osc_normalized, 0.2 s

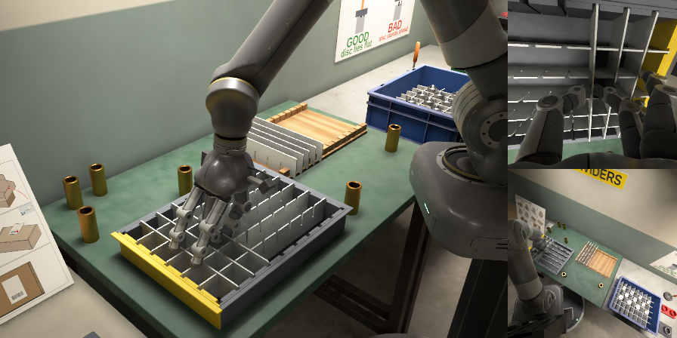R 536 79 916, 7 11 -99, 61 78 13, 0, tips 0 -11 175, 30 95 176, 0 8 177, -30 96 176. Base. Camera 433 822 1501, 5 -86 -51, -100 -7 2

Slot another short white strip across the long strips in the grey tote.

[0.000, 0.001, -0.024, -0.001, -0.015, 0.000, 1.00, 0.000, 0.000, 0.000, 0.000, 0.000, 0.000, 0.000, 0.000, 0.000, 0.000, 0.000, 0.000, 0.000, 0.000, 0.000]
